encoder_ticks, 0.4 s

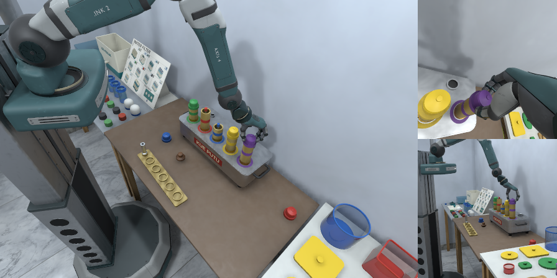R joints 2 59 101 -17 0, 642 -10 267, 0 0 -100, 100 -4 0, 36, tips 15 20 125, 24 71 126, 6 71 125. Torso joints 931. Camera 330 -589 900, 17 68 -72, 98 -18 6
2076,2723,3192,1856,2046,36,15,20,125,24,71,126,6,71,125,931

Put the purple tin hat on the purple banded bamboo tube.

2078,2692,3207,1874,2044,55,15,12,124,24,81,126,6,81,125,931
